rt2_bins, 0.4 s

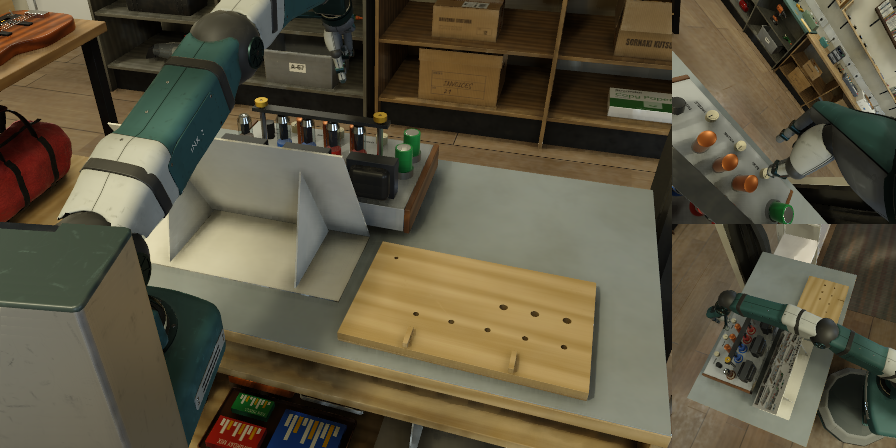R 817 -163 236, -8 -9 -99, 99 -8 -7, 22, tips 10 21 126, 20 71 129, 6 44 72. Base. Camera -436 -345 767, 80 13 -59, 14 -99 -3

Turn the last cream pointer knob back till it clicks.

0 96 109 158 109 157 167 72 131 119 127 126 137 126 128 128 128 128 128 128
